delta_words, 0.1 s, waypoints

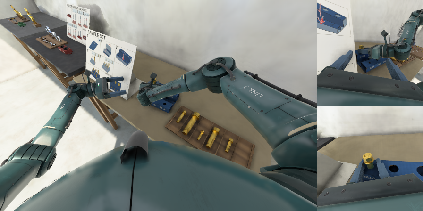R -27 456 534, 16 37 92, 99 0 -17, 36. L -185 392 445, 95 6 30, 30 0 -96, 98. Base. Head -9 52. Camera 522, 0 78 62, 100 0 0

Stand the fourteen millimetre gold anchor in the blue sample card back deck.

R left 2 up 9 near 26 tipaway 0 L right 0 ccw 1 B500500500 E501500
